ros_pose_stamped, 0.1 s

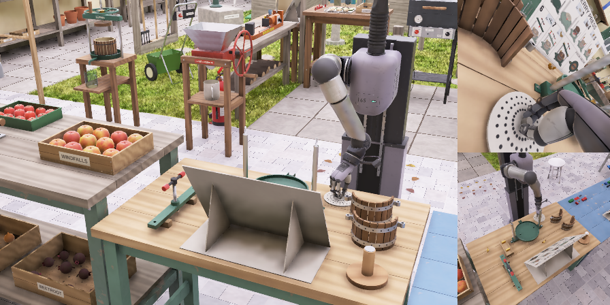R 367 -19 21, 0 0 -100, 87 -50 0, 7, tips 13 27 104, 20 47 105, 6 47 105, -9 34 53. Base. Camera 2063 375 938, -82 -40 -40, -43 90 -2
pose: {position: {x: 0.3671, y: -0.0192, z: 0.0210}, orientation: {x: 0.866, y: 0.499, z: 0.002, w: 0.001}}
gripper: {position: 0.0070}
thumb: {thumb_x: 0.0126, thumb_y: 0.0273, thumb_z: 0.1041}
index: {index_x: 0.0201, index_y: 0.0465, index_z: 0.1052}
middle: {middle_x: 0.0058, middle_y: 0.0471, middle_z: 0.1051}
ring: {ring_x: -0.0086, ring_y: 0.0341, ring_z: 0.0532}
base: {forward: 0.0000, left: 0.0000, turn_left: 0.000}

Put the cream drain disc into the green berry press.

pose: {position: {x: 0.3677, y: -0.0196, z: 0.0565}, orientation: {x: 0.866, y: 0.499, z: 0.002, w: 0.001}}
gripper: {position: 0.0000}
thumb: {thumb_x: 0.0133, thumb_y: 0.0366, thumb_z: 0.1015}
index: {index_x: 0.0193, index_y: 0.0423, index_z: 0.1036}
middle: {middle_x: 0.0050, middle_y: 0.0428, middle_z: 0.1033}
ring: {ring_x: -0.0086, ring_y: 0.0341, ring_z: 0.0511}
base: {forward: 0.0000, left: -0.0001, turn_left: 0.000}
